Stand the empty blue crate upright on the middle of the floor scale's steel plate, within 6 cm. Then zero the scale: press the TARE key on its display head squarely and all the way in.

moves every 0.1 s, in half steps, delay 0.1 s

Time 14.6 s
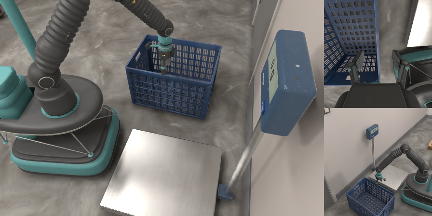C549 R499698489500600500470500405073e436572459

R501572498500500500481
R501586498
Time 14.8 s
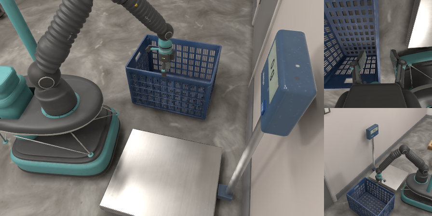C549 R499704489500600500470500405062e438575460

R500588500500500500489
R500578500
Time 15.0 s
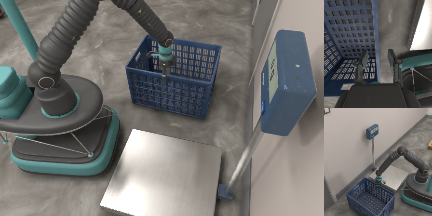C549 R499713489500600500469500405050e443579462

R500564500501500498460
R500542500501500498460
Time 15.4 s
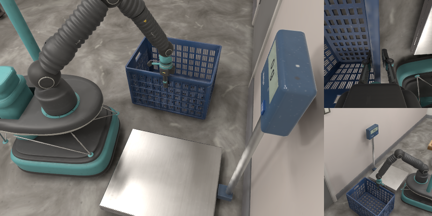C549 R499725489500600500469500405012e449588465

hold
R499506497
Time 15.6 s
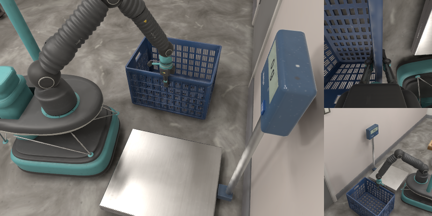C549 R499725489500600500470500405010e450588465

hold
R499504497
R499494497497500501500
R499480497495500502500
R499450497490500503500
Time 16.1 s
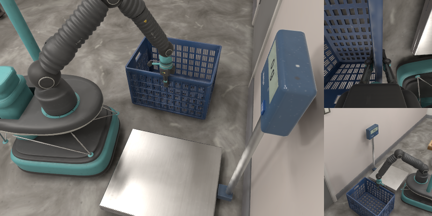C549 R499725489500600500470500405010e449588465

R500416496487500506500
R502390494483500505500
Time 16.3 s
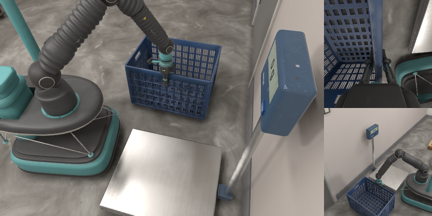C549 R499720489499600495469495405010e448586465

R503372492481500506500
R506368489484500503500
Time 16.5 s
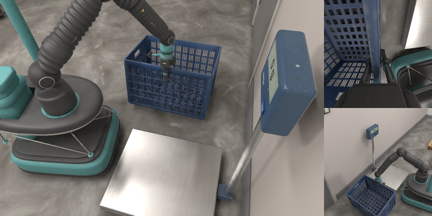C549 R499709488495599486470485406010e444582465

R508374479494500500500
R509394471503500497500
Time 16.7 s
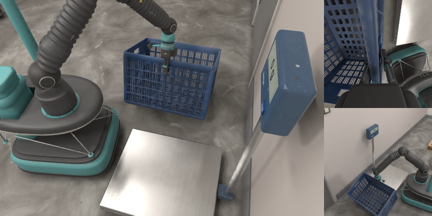C549 R499699487493598479470478407013e440578464

R512412468508500495500
R513436475
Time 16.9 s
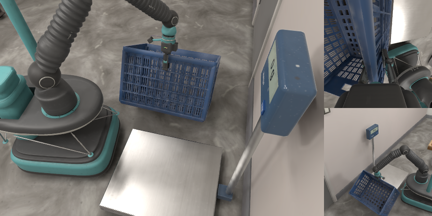C549 R499687482490596474471472409019e437574462

R508454484
R503468492
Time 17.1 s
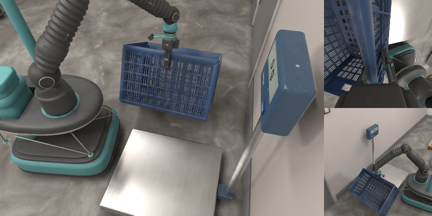C549 R501682479491596475470473408018e435572459

R503478499
hold
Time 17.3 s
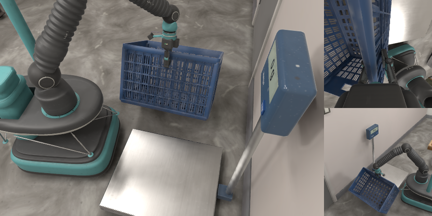C549 R501681479492597476470474408018e434570458

hold
R501480496512500496500
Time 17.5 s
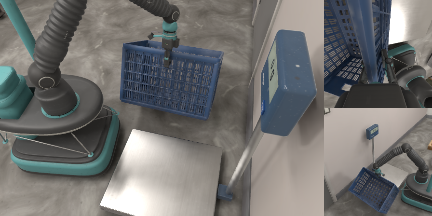C549 R501681479492597476470474408018e434570457

R504470484517500495500
R507454464517500494500
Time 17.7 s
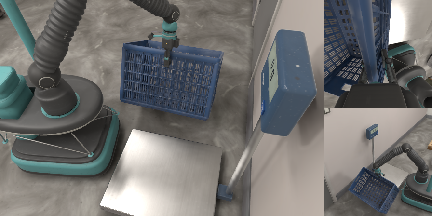C549 R501680478492597476470475408018e434570457

R509442446
R509436424
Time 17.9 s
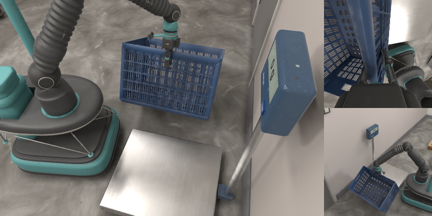C549 R502676473492598480471479407018e432568454

R506436408
R499440397510500497500
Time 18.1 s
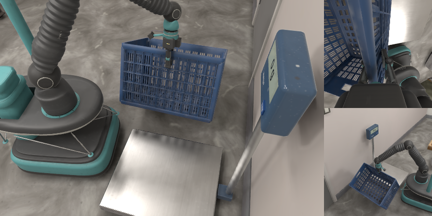C549 R503670464493597478470477407018e429565450

R494446395
R491452392512498496500
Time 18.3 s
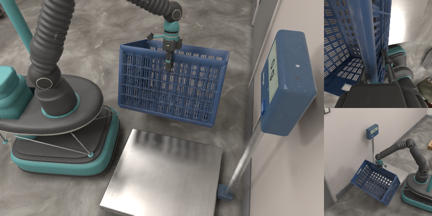C549 R503666453493597478471477407018e426562444

R490458390
R488466389510500495500
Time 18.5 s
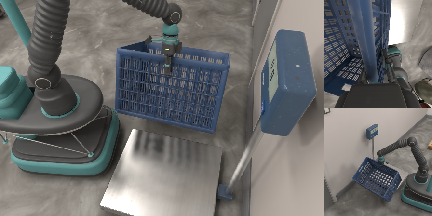C549 R502662441494598479472478406018e423560439

R486472388
R487478386
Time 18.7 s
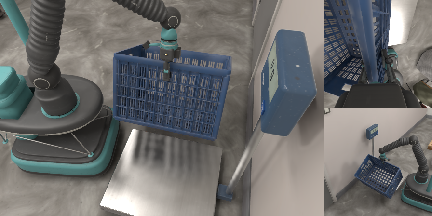C549 R500660429494598479473478406018e420557434

R487482386510500497500
R486488388
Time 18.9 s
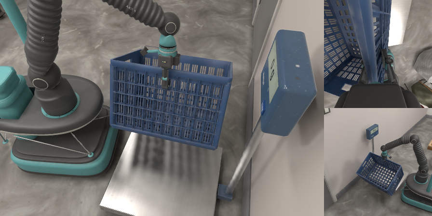C549 R499659417494597478473478406018e418556430

R484494387510500497500
R484502387
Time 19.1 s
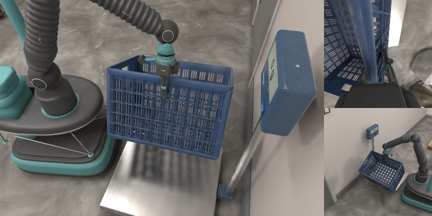C549 R498659405495597478474478406018e417556426

R483510389511500500500
R484518392511500498500
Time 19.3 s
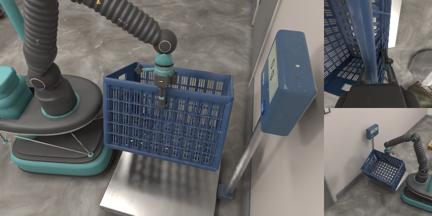C549 R496661393494597478474477406018e416556422

R486526399
R488532412
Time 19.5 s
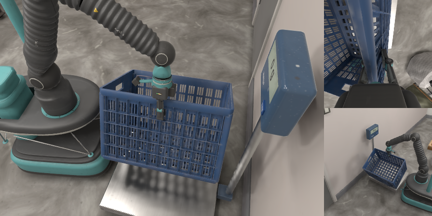C549 R494664381495597478476478406018e417557418

R488534429
R488534445
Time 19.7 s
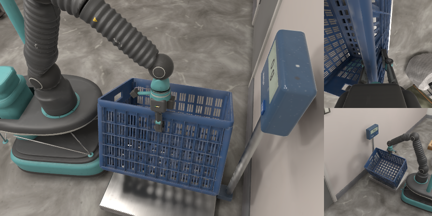C549 R493669372495597477474477406018e419558414

R488532453518500498500
R485536448515498495500
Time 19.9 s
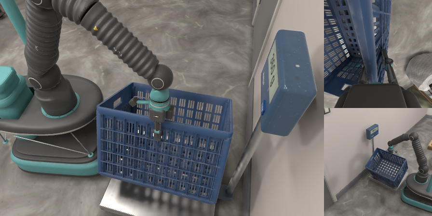C549 R492673366494598480474479406018e422560410

R482540440513498494500
R480546437515500495500
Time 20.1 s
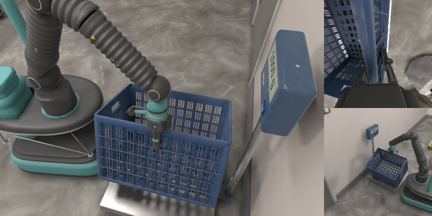C549 R490677360496599484474483405016e423562406

R480548437514500497500
R482550440514500497500
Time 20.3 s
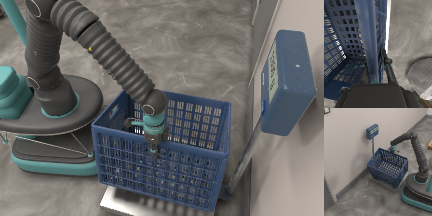C549 R488682353497599488474487404014e424564401

R483552443514500497500
R482556444514500497500
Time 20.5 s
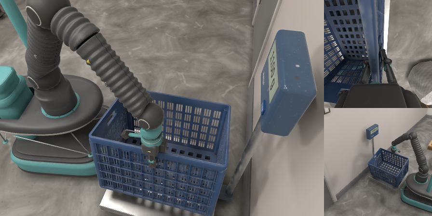C549 R487688346498600491474491404012e426567395

R483564447514502497500
R486558457514502497500
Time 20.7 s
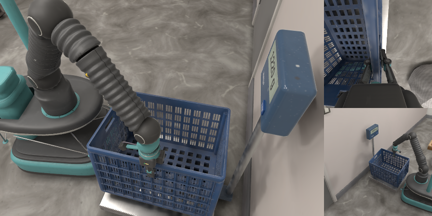C549 R485694340499600495474495403011e428571389

R489548466511500498500
R492534476509500499500
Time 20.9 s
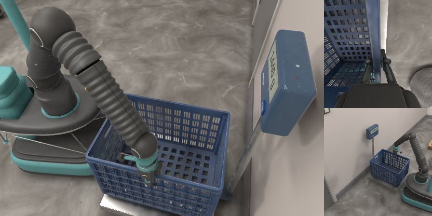C549 R484700335501600499474499403010e429575383

R494526483506500500500
R495516490
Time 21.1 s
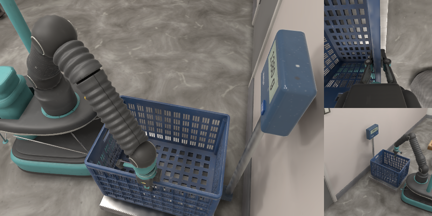C549 R483704333501600502474502403010e430578379

R496518492495500502538
R497520497
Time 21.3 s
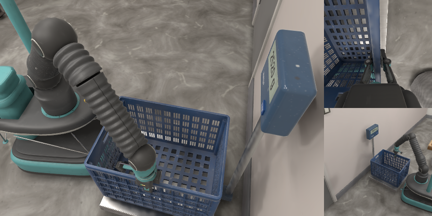C549 R483704332501600503474503403010e431579378

hold
R496520499
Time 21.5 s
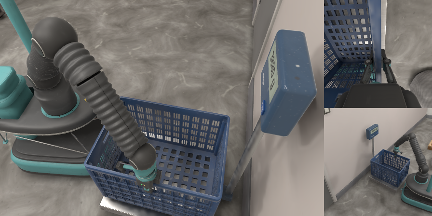C549 R483704331501600501474501403012e431579378

hold
hold
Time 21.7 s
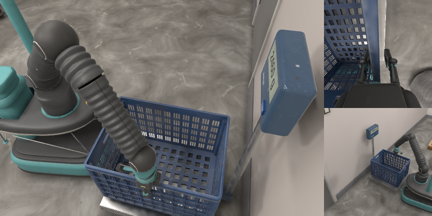C549 R482706331500600500474501403043e431581377

hold
hold
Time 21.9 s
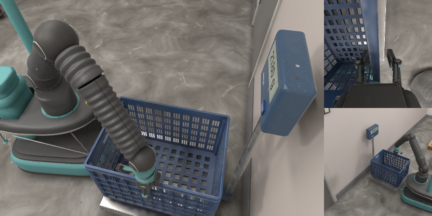C549 R482706331500600500474500403048e431580377

hold
hold
R502498505
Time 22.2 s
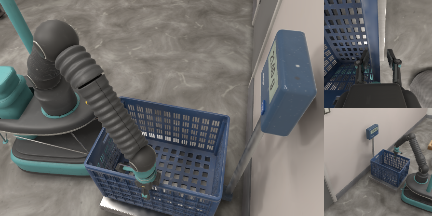C549 R482706331500600500474500403048e431580377

hold
hold
